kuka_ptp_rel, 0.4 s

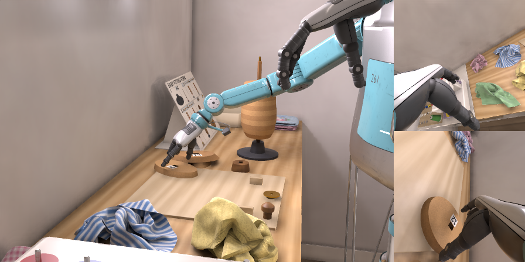R joints 36 51 -41 56 87 -30 -71, 551 -495 826, 27 -32 -91, 76 65 0, 72, tips 15 -12 123, 15 106 123, 6 43 74. L joints 60 65 -21 130 71 -104 46, 409 319 1203, 0 0 -100, -100 0 0, 96, tips 15 12 123, 21 -106 124, 4 -106 125. Torso joints 380. Base. Camera 685 982 1289, -13 -96 -24, -99 13 2

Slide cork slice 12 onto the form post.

R: PTP_REL {A1 0.27, A2 -3.99, A3 1.77, A4 -6.68, A5 3.15, A6 0.51, A7 -7.58}
R: GRIP(72.2)
L: PTP_REL {A1 -0.01, A2 0.04, A3 0.04, A4 0.07, A5 0.04, A6 -0.01, A7 0.04}
